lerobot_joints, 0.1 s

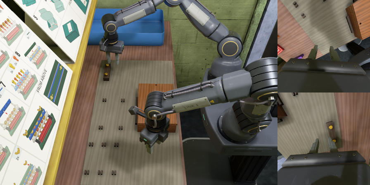R joints 12 52 22 63 -39 72 -62, 610 -241 117, 0 1 -100, 98 -22 -1, 33. L joints 14 15 9 107 -26 60 -28, 412 292 179, 0 0 -100, -60 -80 0, 41. Torso joints 509. Base. Camera 453 840 1050, 2 -68 -73, -100 -2 0
{"right_j1.pos": 11.8, "right_j2.pos": 52.4, "right_j3.pos": 21.5, "right_j4.pos": 62.6, "right_j5.pos": -38.6, "right_j6.pos": 72.5, "right_j7.pos": -61.8, "right_grip.pos": 30, "left_j1.pos": 13.8, "left_j2.pos": 14.7, "left_j3.pos": 9.5, "left_j4.pos": 106.7, "left_j5.pos": -26.2, "left_j6.pos": 59.8, "left_j7.pos": -28.2, "left_grip.pos": 37, "t1.pos": 509.3, "forward.pos": 0.0, "left.pos": 0.0, "turn_left.pos": 0.0}

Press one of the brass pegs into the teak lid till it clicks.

{"right_j1.pos": 13.1, "right_j2.pos": 58.9, "right_j3.pos": 20.3, "right_j4.pos": 50.3, "right_j5.pos": -38.9, "right_j6.pos": 75.0, "right_j7.pos": -66.7, "right_grip.pos": 30, "left_j1.pos": 13.8, "left_j2.pos": 14.8, "left_j3.pos": 9.5, "left_j4.pos": 106.6, "left_j5.pos": -26.2, "left_j6.pos": 59.9, "left_j7.pos": -28.2, "left_grip.pos": 37, "t1.pos": 509.3, "forward.pos": 0.0, "left.pos": -0.1, "turn_left.pos": 0.0}
